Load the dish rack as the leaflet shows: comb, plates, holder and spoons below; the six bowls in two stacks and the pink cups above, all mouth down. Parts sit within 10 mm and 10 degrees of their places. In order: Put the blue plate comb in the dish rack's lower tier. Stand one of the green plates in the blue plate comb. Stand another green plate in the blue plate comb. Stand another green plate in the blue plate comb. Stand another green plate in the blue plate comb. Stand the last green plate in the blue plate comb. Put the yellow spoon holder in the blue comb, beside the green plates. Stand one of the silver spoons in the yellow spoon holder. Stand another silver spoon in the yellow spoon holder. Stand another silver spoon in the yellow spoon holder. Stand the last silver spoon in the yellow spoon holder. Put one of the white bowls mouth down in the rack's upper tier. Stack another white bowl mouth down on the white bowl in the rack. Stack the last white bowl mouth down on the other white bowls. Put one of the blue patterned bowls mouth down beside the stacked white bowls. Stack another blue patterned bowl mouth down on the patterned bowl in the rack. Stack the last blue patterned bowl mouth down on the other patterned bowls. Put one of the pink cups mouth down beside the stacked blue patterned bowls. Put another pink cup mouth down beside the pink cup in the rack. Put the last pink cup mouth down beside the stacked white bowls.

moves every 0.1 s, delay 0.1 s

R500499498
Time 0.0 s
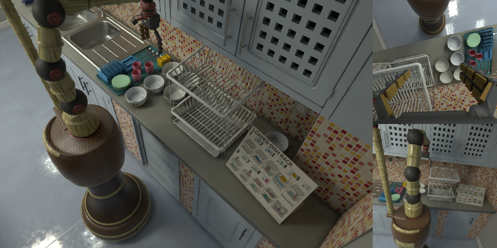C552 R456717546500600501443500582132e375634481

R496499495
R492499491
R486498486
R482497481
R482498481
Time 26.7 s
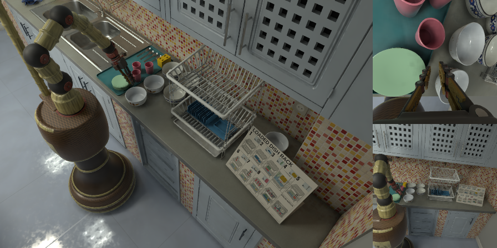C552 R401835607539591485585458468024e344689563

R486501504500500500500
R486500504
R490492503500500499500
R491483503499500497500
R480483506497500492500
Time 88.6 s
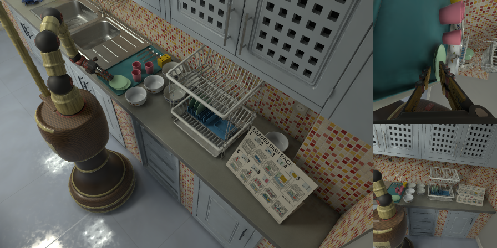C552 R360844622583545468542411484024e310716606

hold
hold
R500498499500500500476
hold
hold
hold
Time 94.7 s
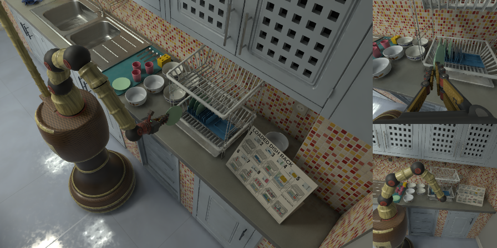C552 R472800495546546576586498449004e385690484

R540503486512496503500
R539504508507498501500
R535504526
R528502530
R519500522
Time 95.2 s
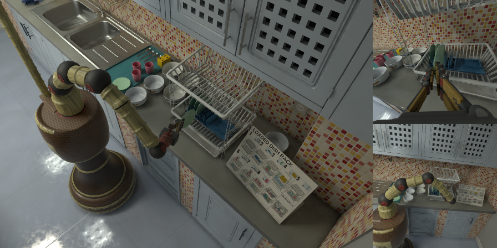C552 R493804493538533587590510457004e402711476

R508499510
R501499503
R499498500500500500500
hold
hold
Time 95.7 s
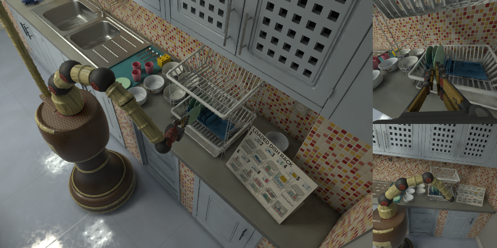C552 R499804498539533586589509456004e405712479

hold
R498497501
R497497501501500500500
R497497502
hold
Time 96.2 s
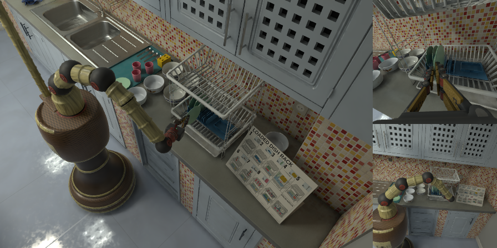C552 R499804499539533586589510456004e405712479

R498498501
hold
hold
R505500506
R512503512
R519507519
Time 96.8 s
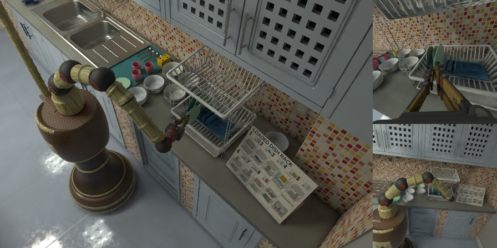C552 R499804500539532586589510456004e405712480

R524508522500500500500
R523508521
R522506518
R520504517
R520504516
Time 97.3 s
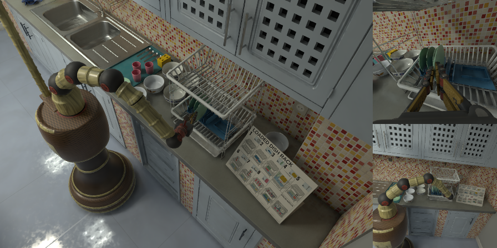C552 R512809510538533587590511457004e413719485

R518507515
R515510514
R513511514
R511511513
R508511511499500498500
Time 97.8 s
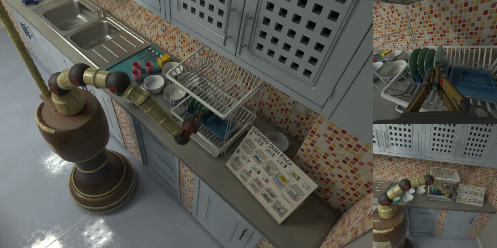C552 R521814518538533587590510457004e419727489

R505509509498500497500
R501504506
hold
hold
hold
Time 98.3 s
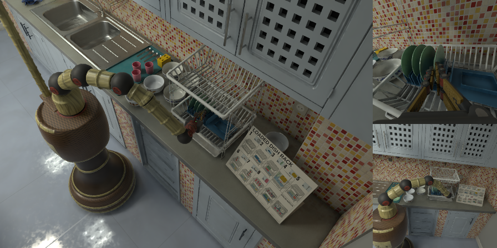C552 R524819522539533586590507457004e421730491

R499498499
hold
R499498500500500500510
R498498500500500500509
hold
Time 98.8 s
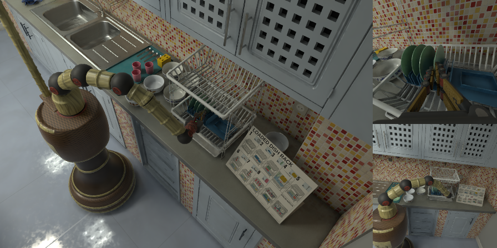C552 R525819522539533586590508457004e421730491

hold
hold
hold
hold
hold
R497496498
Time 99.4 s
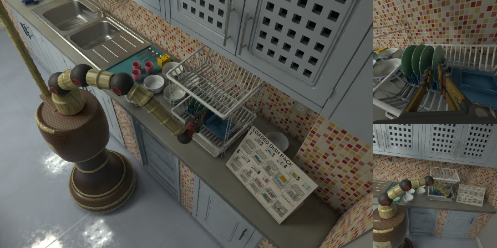C552 R524819522539533586590508457015e421730491

R495494492
R491491484
R488488477
R485484470
R481480462
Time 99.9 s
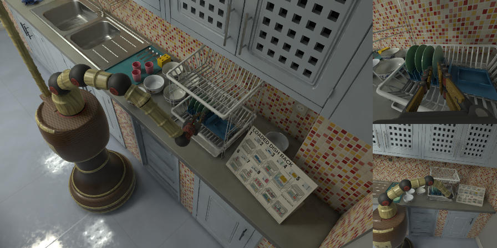C552 R521816514539533586590508457015e419728488

R478478462499500500511
R474479468
R468486485497501500500
R460494506495502499500
R455498523494502499500
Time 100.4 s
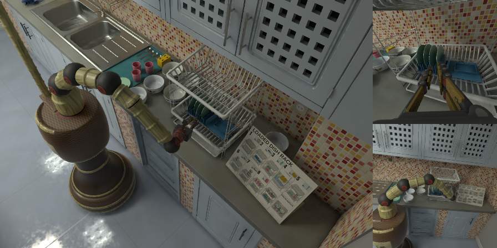C552 R508808500541536584589506455015e410718480

R452501530493502500500
R453502530493502500500
R453502530492502500500
R454503530492501500500
R454502531491501501500
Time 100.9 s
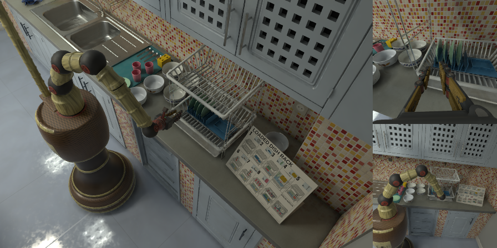C552 R483809515546546576586498449026e396698490

R455503533491501501500
R455502534490501501500
R456503534490501501500
R457502534490501501500
R458503535489501502500
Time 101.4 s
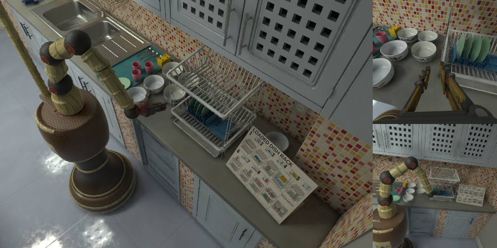C552 R462812530548557567584491447026e380682505

R459503536488500502500
R459502537488500502500
R459502538488501502500
R460502538487501502500
R460503538487501502500
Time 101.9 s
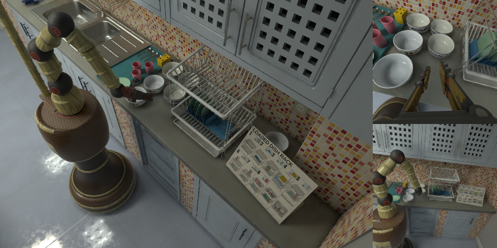C552 R439814552548573549583481448026e361672522

R461502537488501502500
R462502536488501502500e464495517
R465502533489500502500
R469503529491500503500
R473503525492501502500
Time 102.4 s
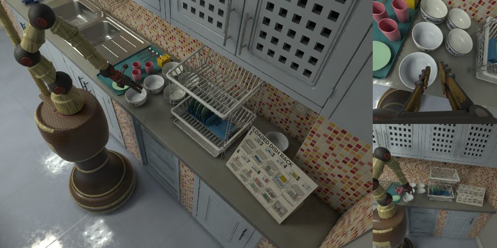C552 R419816571546583531583472452026e338669532

R472504526492501502500
R469504529492501502500
R467505531491501503500e492517494
R465508533490500503500
R464512536490500504500
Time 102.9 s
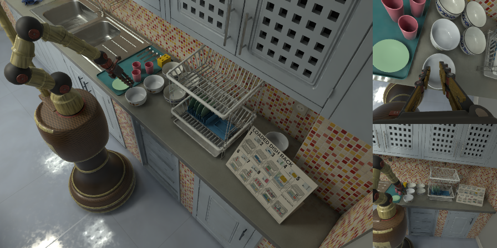C552 R402819586544589515583467454026e322681526

R463512537491500504500
R462514536491500505500
R462516535491499505500e515505543
R463518534492499505500e512508546
R464519534492498505500
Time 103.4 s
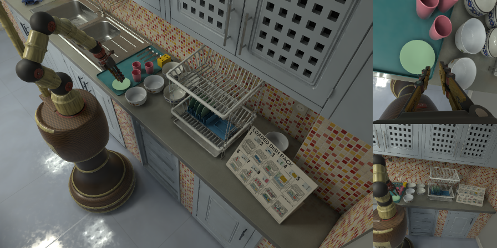C552 R383827606538593498585464461026e331684541

R466518532493498505500
R472516526494498504500
R481512519496499503500
R491505509
R498501501
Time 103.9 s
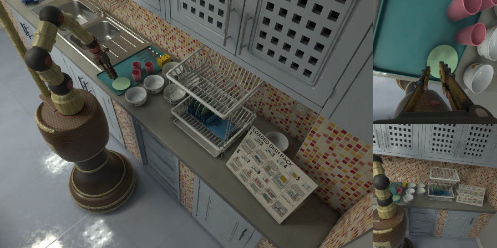C552 R368835620533593487587464467026e332689563

R500499498501499501500
hold
hold
hold
hold
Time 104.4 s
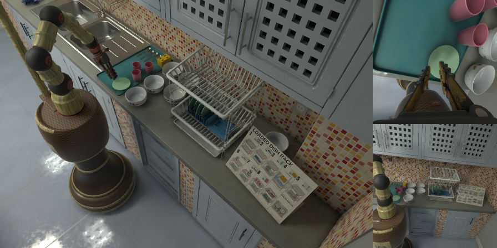C552 R367836620532594488588465467026e332689564

R501499498
R502499497
R502499497
hold
hold
